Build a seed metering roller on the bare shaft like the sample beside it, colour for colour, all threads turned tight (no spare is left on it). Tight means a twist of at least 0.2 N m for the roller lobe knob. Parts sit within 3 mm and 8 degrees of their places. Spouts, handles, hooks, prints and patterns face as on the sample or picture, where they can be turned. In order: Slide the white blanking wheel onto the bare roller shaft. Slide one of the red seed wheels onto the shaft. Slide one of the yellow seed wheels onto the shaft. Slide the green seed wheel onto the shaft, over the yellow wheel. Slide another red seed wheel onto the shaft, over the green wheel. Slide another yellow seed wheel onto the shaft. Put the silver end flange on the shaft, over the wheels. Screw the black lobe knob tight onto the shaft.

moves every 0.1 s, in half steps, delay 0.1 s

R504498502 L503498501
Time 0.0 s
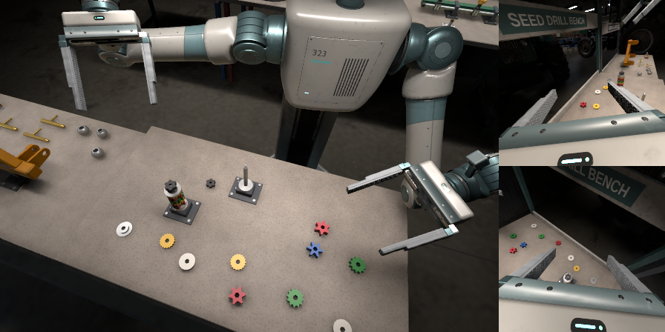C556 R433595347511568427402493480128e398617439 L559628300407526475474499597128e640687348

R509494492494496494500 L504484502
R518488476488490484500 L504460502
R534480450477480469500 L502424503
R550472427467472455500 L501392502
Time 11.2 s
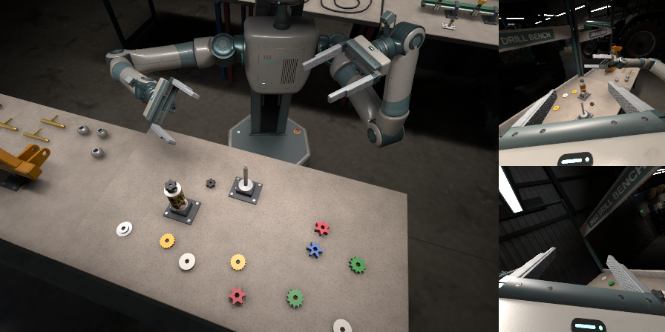C556 R457628370561474425451562439128e368666488 L545615392410526464463499593128e625679407

E530399
E522427
hold
hold
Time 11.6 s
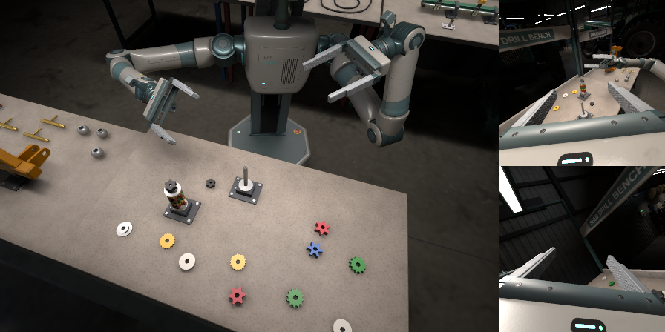C556 R457628370561474425451562439128e368666488 L545615392410526464463499593128e625679407

hold
hold
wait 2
R500500502500500502500
R495510503500496510500
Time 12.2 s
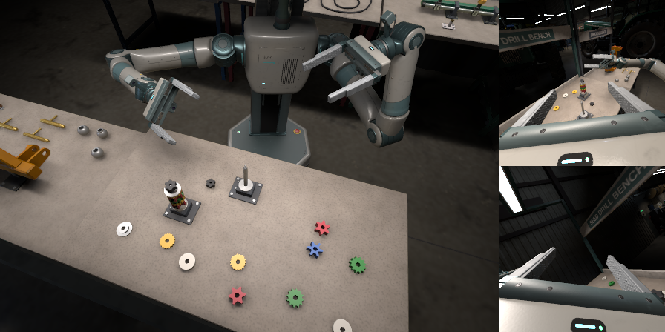C556 R457628370561475425451562439128e368666488 L545615392410526464463499593128e625679407

R486524503501492522500
R477544499503490538500
R473556492505490550500
R475562479506494554500
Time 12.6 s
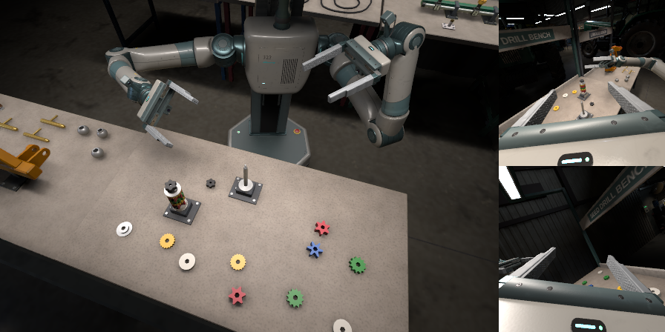C556 R453635369570490429442551436128e368664490 L545615392410526464463499593128e625679407

R482562467508500554500
R491558453507504550500
R499550443506510546460
R505546433508514543460
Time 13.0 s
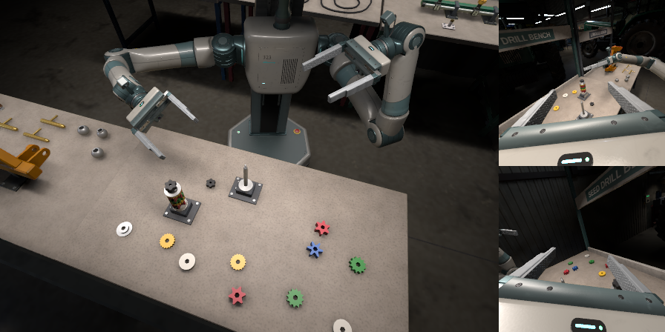C556 R451645361567513427428535440104e369663483 L545615392410526464463499593128e625679407

R510544426507518541460
R514542417507522541482
R518542410507526539500
R523544402509530537500
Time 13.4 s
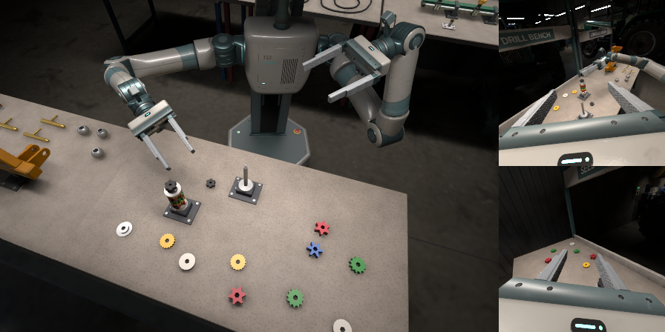C556 R453652349555529422417521449071e374663468 L545615392410526464463499593128e625679407

R526544398509536537500
R529546393510544535500
R532548390510550533500
R534550390511558528500
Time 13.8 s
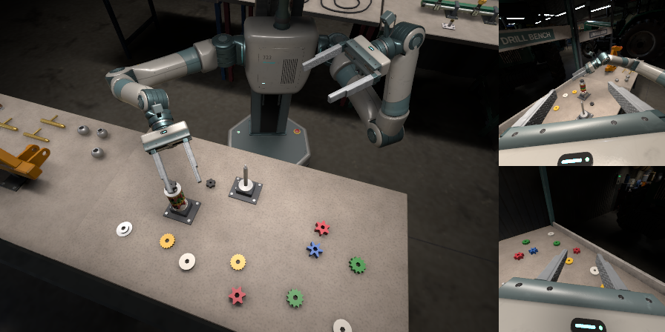C556 R458661331529543415405505470071e385662447 L545615392410526464463499593128e625679407

R535552393512564526500
R532558400513572522500
R530566409513578520500
R519580422511580512500e672506374
